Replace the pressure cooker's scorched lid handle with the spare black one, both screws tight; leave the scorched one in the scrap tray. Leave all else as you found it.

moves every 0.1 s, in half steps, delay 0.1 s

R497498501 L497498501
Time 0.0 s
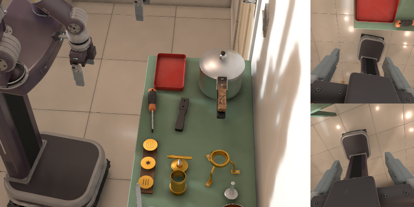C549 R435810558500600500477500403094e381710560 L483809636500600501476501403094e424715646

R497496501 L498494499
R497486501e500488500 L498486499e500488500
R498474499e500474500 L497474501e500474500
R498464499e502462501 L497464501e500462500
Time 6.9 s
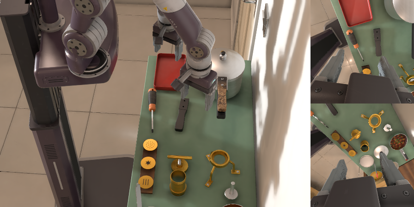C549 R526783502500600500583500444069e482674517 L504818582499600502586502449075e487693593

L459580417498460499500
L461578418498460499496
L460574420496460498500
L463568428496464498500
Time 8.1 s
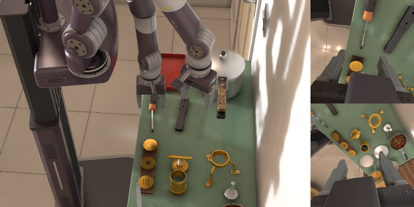C549 R526783502500600500583500444069e482674517 L490847552500600500600500499071e480721565

R497496503
R496496505
R496496505
hold
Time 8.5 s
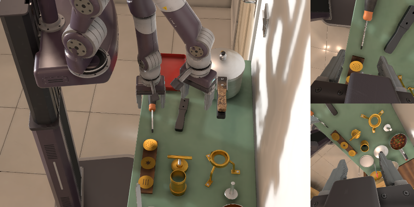C549 R525783502500600500583500444069e481674518 L490847552500600500600500499071e480721565

hold
R497498501
L498510506500500500487
L500532511
L501558518500500500479
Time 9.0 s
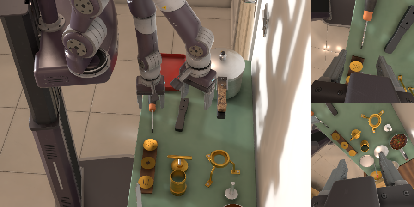C549 R525783502500600500583500444069e481674518 L490848552500600500600500499058e481722565

L500580526
L500588526498500499493
L498580519
L497566512
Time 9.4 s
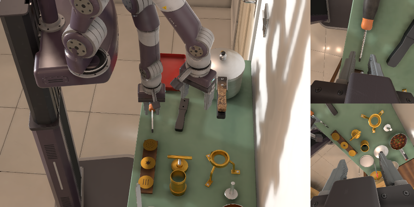C549 R525783502500600500583500444069e481674518 L490864557499600501600501499029e484737565

Re501500498 L498552506e506552496
Re502500496 L499536502e505536493
L499522502e501522498
L499510502e498510499
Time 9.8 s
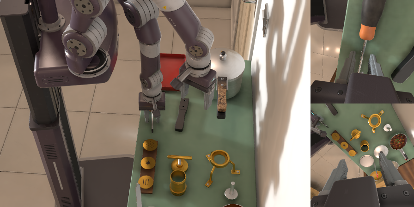C549 R525783502500600500583500444069e481674518 L490876558499600501600501499029e485749565

Le501502498
hold
hold
L497498501500500500470
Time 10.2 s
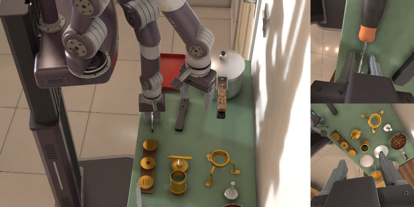C549 R525783503500600500583500444069e481674518 L490877558500600500600500499029e485750565

hold
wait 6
L497498503
hold
hold
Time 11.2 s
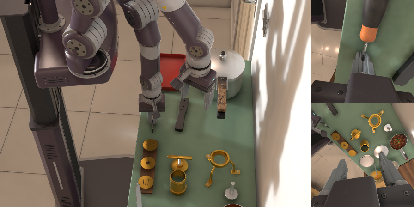C549 R525783502500600500583500444069e481674518 L490877558500600500600500499005e485750565

hold
L497472503
L501444503499502497500
L513426501491518492500
L523422503484534482500
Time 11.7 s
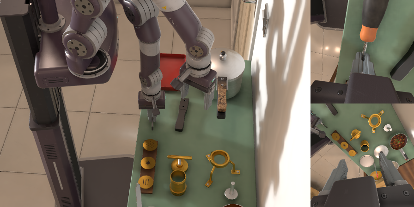C549 R525783502500600500583500444069e481674518 L490872558501600500600499499005e485744565

L532428503479548472500
L540438502480554465500
L543448501483556458500
L543448501485556452500
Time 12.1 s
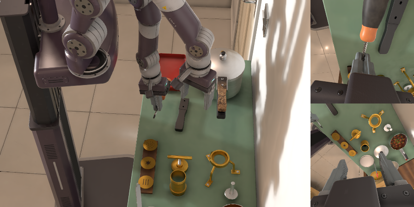C549 R525783503500600500583500444069e481674518 L497857558516597483593480469005e487731569

L543448501490554448500
Re500498500 L543448501494552447500e503494528
L545448502498550443500
L544446504502546440500
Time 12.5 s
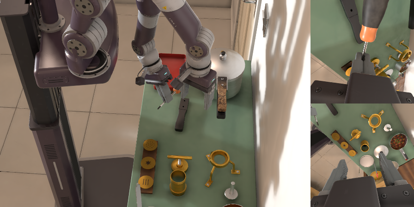C549 R525783502500600500583500444069e481674518 L506846557538585464561448440005e488727574

L544444504506544435500
R498496506 L542444503511540433500
R501490529 L541444505515536430500
R504482556 L541444505517532429500
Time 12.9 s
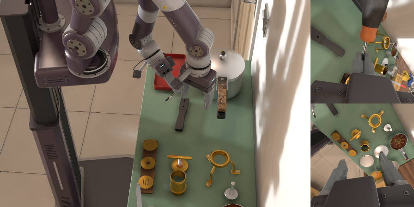C549 R525783503500600500583500444069e481674518 L515835558558565451511434425005e490729579

R506474587500498500500 L541444507520528428500
R508468608501498498497 L540442508524522428500
R511466618501498498500 L540442508528516425500
R512466620 L538442508528512425500
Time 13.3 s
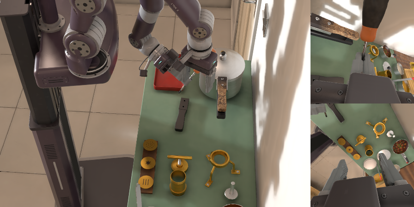C549 R527779519500600499583500444067e479672526 L524823558574539445464453419005e492733583

R512466618 L533448505526508433500
R511468616 L526458505524504445500
R509474611 L518470503516500461500
R509482602 L509480504509500478500
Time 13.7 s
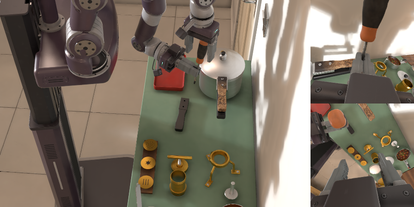C549 R530772543500600499583499445066e477670535 L532813559582512444445491417005e493738585

R506490577
R502496551
R500500526 L496498498498500499500
hold
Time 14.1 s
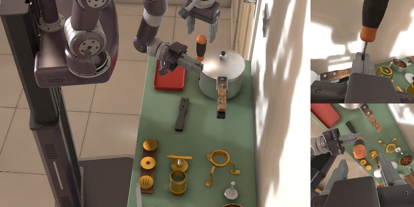C549 R531770559500600499583500445066e478672541 L533810560583506445444500417005e493739586

L498498499
hold
R497500501500500500497
R498518504
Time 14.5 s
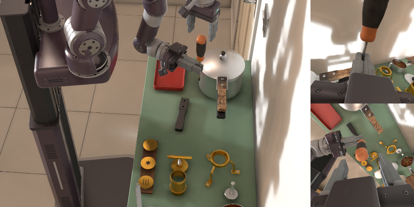C549 R532770560500600500583500445066e479672542 L533810559583506444444500417005e493739586

R499538506500500500496
R498552506
R498556504500500500495
R497558501
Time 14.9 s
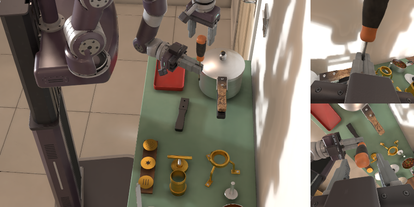C549 R532777561500600500583500445059e482674543 L533810560583506445444500417005e493739586

R497556501
R496546500 L497498501501500498500
R496532500
R496514500
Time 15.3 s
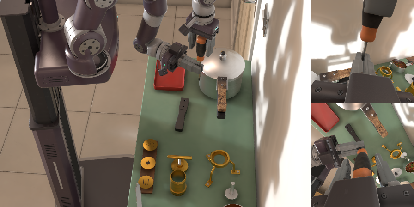C549 R532789561499600500583500445054e489680546 L533811560583505445444500417005e493739586

R497502501501500498497
R497498501501500498497
hold
hold
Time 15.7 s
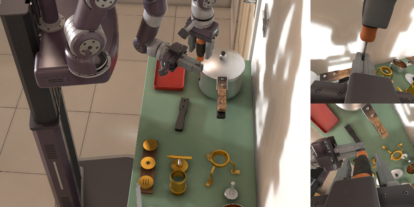C549 R532791561500600500583500445051e490680546 L533811560583505445444500417005e493740586

R497498501500500500460 L497498501
R497498501500500500460
R497498501500500500490
R497498501500500500490
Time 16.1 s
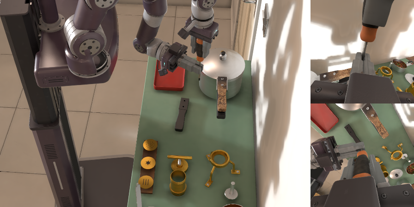C549 R532791561500600500583500445031e490680546 L533811560583505445444500417005e493740586

R497498501500500500490
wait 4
L497498501500500500525
hold
hold
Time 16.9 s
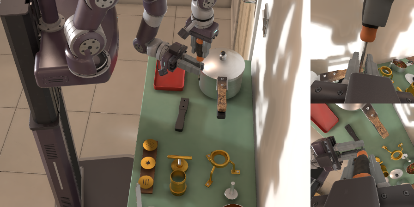C549 R532791561500600500583500445030e490680546 L533810560583505445445500417029e493739586

hold
L488498508
L472500521501500503500
L472518536508496512521
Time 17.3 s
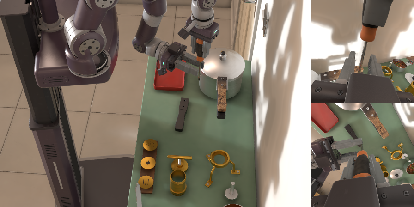C549 R532791561500600500583500445030e490680546 L532810561583506445444500417030e493739586

L490546550518490529500
R508502506 L510566559527486544534
R527510514 L521572559530484552500
R546518520 L524572556527484553516
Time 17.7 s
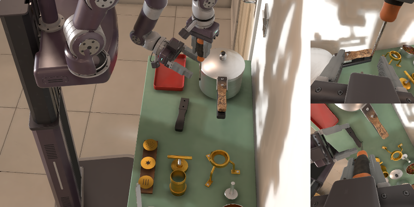C549 R533792562500600500583500445030e490681546 L531821571582533453451500413072e495736590

R557522524 L522564551524484550500
R563524527 L514550539519488541506
R561522526 L504530526512492527500
R551518522499502497500 L500514515507496514500
